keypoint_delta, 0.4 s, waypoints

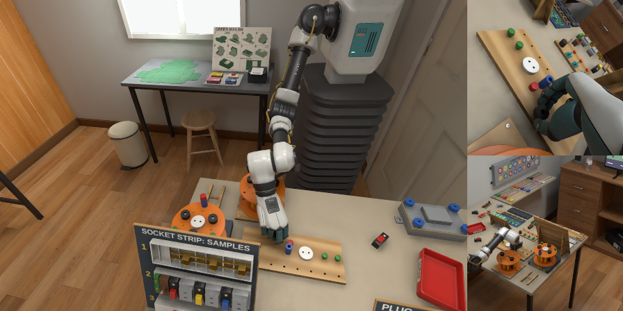R 102 652 397, 0 100 0, 28 0 -96, 22, tips 15 28 125, 24 65 125, 6 65 126, -10 40 66, -21 39 59. Base. Camera 685, -2 65 76, 100 4 0

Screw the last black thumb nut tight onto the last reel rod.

R499501499507499485497499519t501515496i499494498m500494497r500500497l501500497 B500500500
